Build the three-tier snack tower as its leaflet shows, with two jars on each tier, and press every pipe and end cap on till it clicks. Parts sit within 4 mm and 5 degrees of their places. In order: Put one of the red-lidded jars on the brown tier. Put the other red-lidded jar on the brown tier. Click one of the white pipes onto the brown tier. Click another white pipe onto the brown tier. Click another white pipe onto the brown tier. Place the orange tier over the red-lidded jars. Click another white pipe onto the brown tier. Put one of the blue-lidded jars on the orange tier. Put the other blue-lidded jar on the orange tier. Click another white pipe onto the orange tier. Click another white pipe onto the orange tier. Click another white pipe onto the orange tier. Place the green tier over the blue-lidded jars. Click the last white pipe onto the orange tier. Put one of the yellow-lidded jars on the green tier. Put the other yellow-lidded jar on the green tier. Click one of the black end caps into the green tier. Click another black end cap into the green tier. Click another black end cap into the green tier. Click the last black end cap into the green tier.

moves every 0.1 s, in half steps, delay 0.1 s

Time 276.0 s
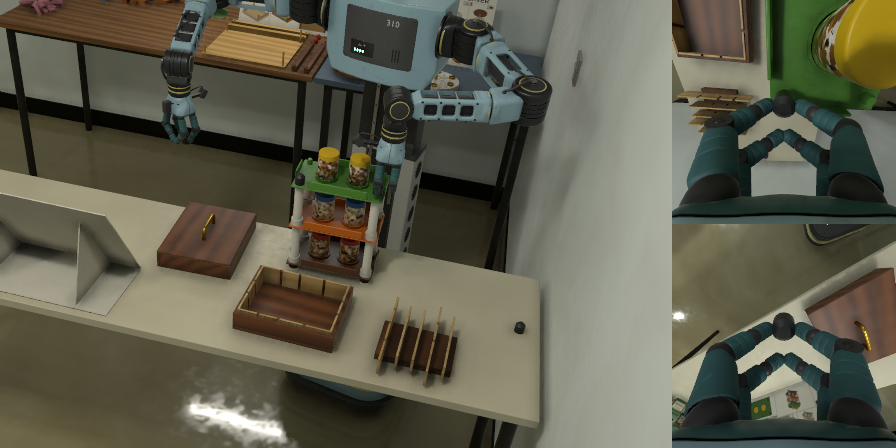C534 R418758715500600500575500434019t519482631i519518631m481507627r481493627e433674785 L555740642500600501518499598018t518517630i519483631m481495627r481506627e631680651

Lt501484493m500511494r500489494
hold
Lt500484494i500525489m500510495r500489495
hold
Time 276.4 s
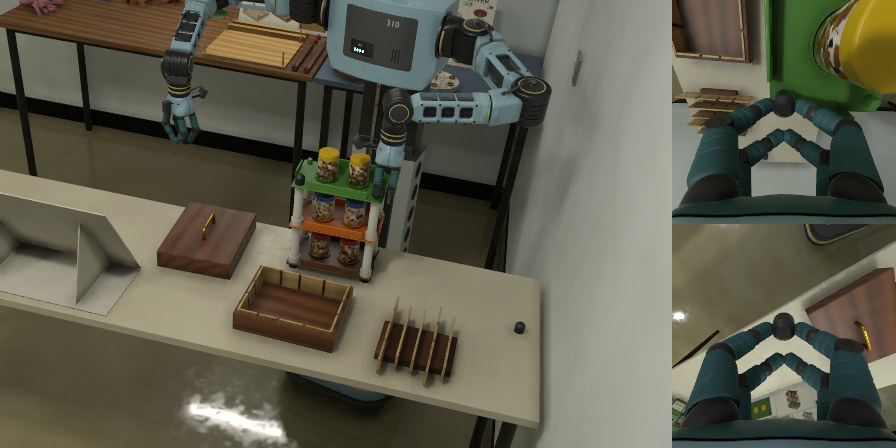C534 R418758715500600500575500434019t519482631i519518631m481507627r481493627e433674785 L555741642500600501518499598018t519517630i519483631m481494627r481506627e631680651

L503504502
L503516502
L503524502
L502526501r500490495e494502498
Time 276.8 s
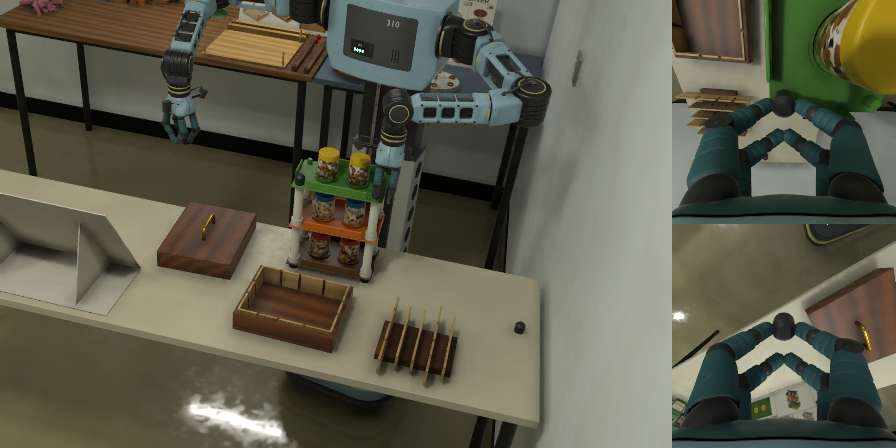C534 R418758715500600500575500434019t519482631i519518631m481507627r481493627e433674785 L555742642500600501518499598018t518517630i519482631m481494627r481505627e631681652

L502522501t500485495
Li499525489
hold
Li499523490m500510495r500491495
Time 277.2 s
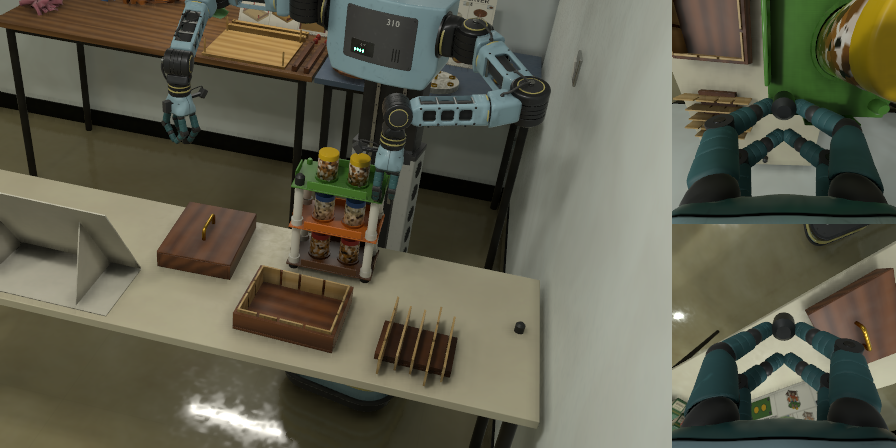C534 R418758716500600500575500434019t519482631i519518631m481507627r481493627e433674785 L555744642499600500518500598017t518517630i519483631m481494627r481506627e631680651

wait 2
L504504501t501487495i499521491m500507496r500493496
L504494501t501488496i499519493m500506497r500494497
L504488501t500489496i499518493m500505497r500495497
L502482501t500490497i499518494m500504498r500496498
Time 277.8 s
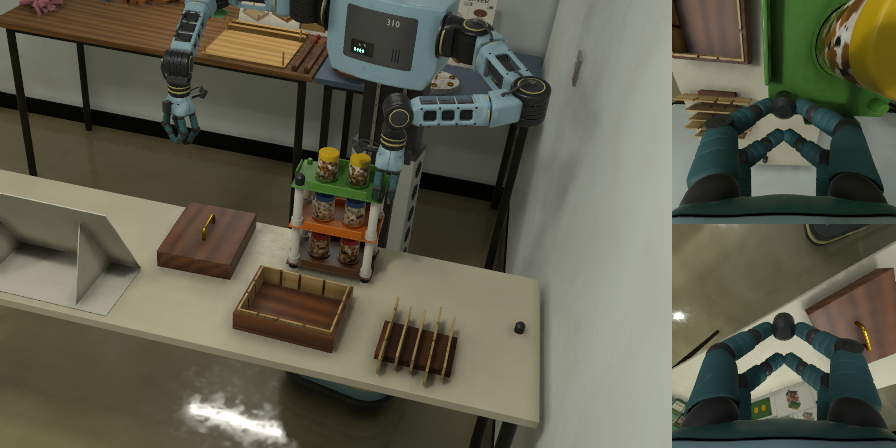C534 R418758715500600500575500434019t519482631i519518631m481507627r481493627e433674785 L555744642499600501518500598018t519517630i519483631m481494627r481506627e631680651

L503482502i499517493
Li499517493r500496498
L503494502i499516494m500504499
Li499516494m500503499r500497499
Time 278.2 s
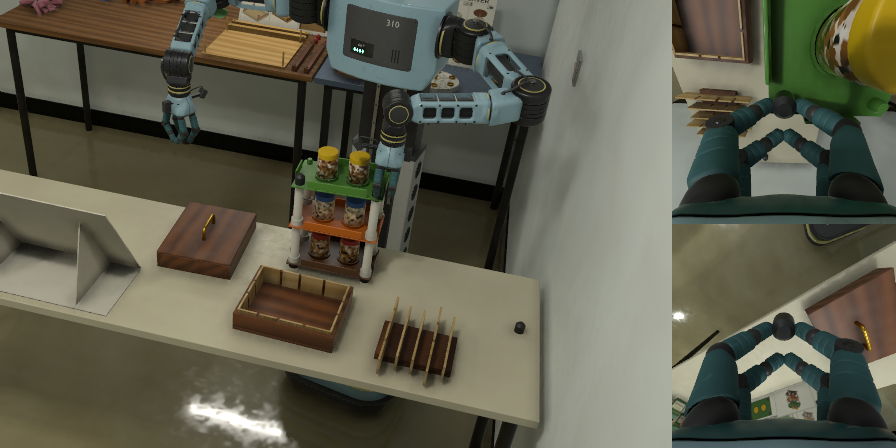C534 R418758715500600500575500434019t519482631i519518631m481507627r481493627e433674785 L555742642500600500518500598018t519518631i519483631m481494627r481506627e631679651

Li499516494
Li499516494
R508494499500504500500 L503504502i499516494
R518486495500510500500 L503512502i499516494
R539476486500518500500 L503516502t500495498i499508497m500502499r500498499
R560468476500526500500 Lt500501500i500501500m500501500r500500499
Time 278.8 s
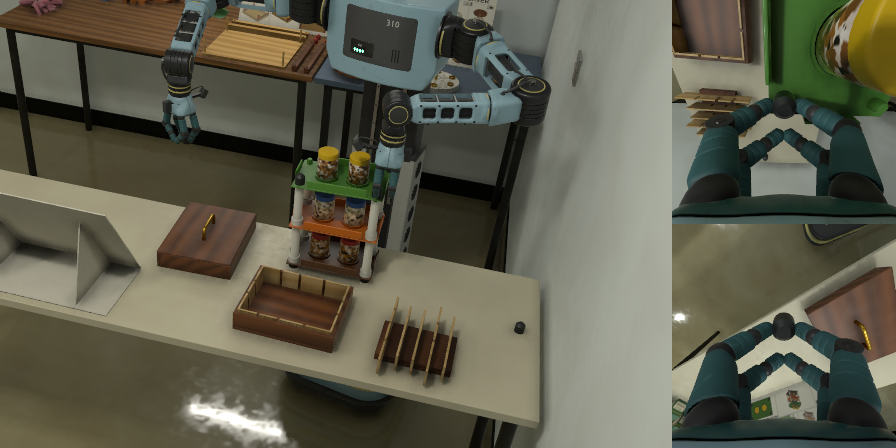C534 R419757715500600500574500433019t519482631i519518631m481507627r481493627e433674785 L555743642500600500518500598018t519517631i519483631m481493627r481506627e631680651

R582462467500532500500 L503502500t500502500i500498500m500498500r500502500
R597458458500534500500 L503494500t500504500i500496500m500496500r500504500
R607456455500534500500 L502486501t500508500i500492500m500488502r500512502
R613456454500534500500 L502476501m500486503r500513503
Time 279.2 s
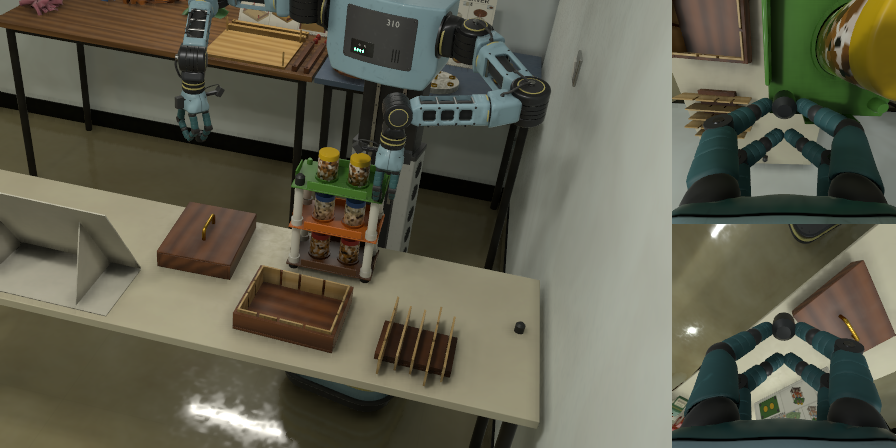C534 R433751709499600500560501420019t519482631i519518631m481507627r481493627e432673782 L555743642500600501518499598025t519521631i519480631m481491628r481509628e631680651

R614456453498534499500 L506466499t500503500i500496500m500488503r500512503
R615458454498536499500 L509456494m500492502r500508502
R615460454500536497500 L521460480500496500500t500501500i500498500m500493501r500507501
R615462454500536497500e491494408 L538480460500486500500
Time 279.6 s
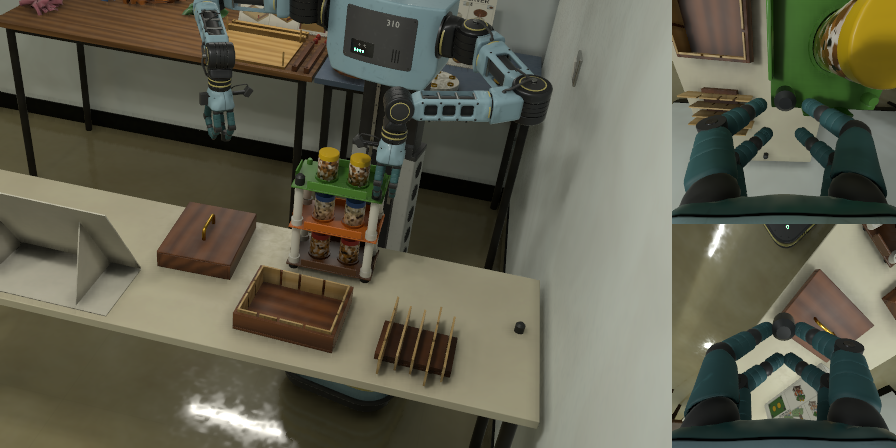C534 R449744702499600500545500411019t519482631i519518631m481507627r481493627e431674775 L556739642500600501518500598035t519526631i519475631m481478631r481522631e632678651

R615464454501534498500 L553504445500474500500
R615464451500534500500 L564518437500464500500m500498500r500502500
R616466452500534500500 L568524438500458500500
R616468452498536499500 L571528440500454500500
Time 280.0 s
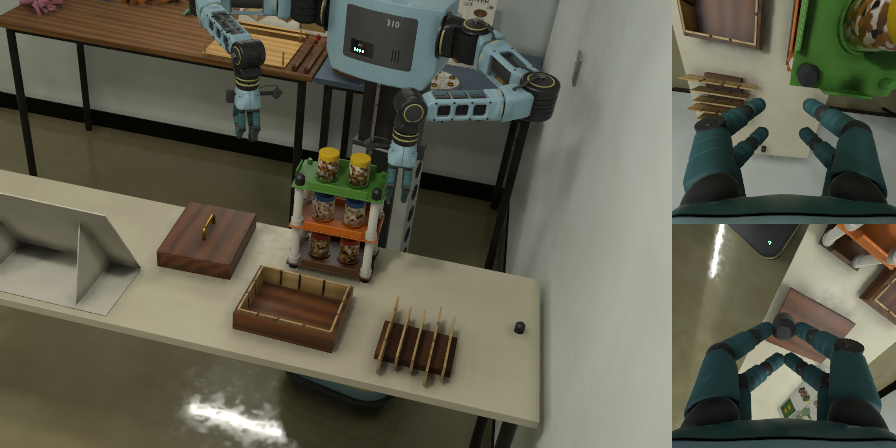C534 R467738694499600501526501404019t519482631i519518631m481507627r481493627e430673759 L562737634499600501506499600038t519527631i519473631m481474631r481526631e637677654

R616472452498536499500 L573530444498452499500
R616476452498536499500e534492382 L574530450498452499500
R613484454500534497500e544490384 L577532453498452499500
R606496457500534497500e551498396 L575532455500452500500
